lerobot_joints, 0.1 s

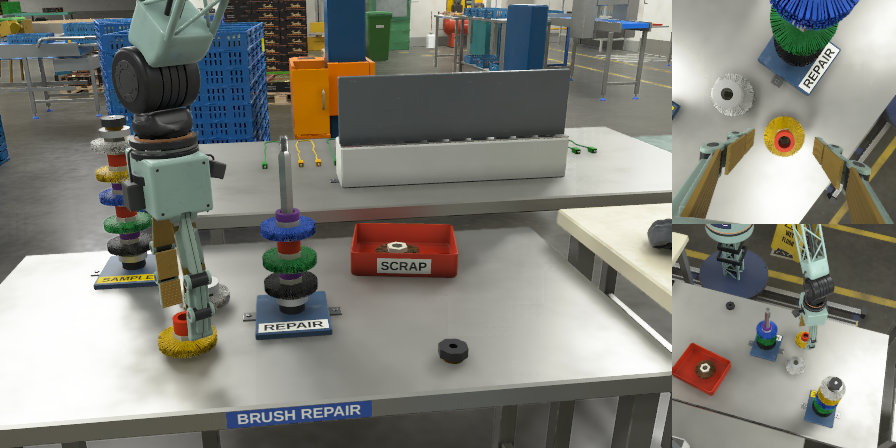R joints -42 59 83 0 38 106, 700 604 67, -1 0 -100, -90 -44 1, 112. Torso joints 160. Camera -149 468 505, 93 -10 -35, -12 -99 -2
{"j1.pos": -42.0, "j2.pos": 58.6, "j3.pos": 83.3, "j4.pos": 0.2, "j5.pos": 38.4, "j6.pos": 105.9, "grip.pos": 63, "t1.pos": 159.8}

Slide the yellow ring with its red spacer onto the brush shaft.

{"j1.pos": -42.0, "j2.pos": 60.3, "j3.pos": 83.3, "j4.pos": 0.2, "j5.pos": 36.5, "j6.pos": 105.9, "grip.pos": 63, "t1.pos": 159.8}
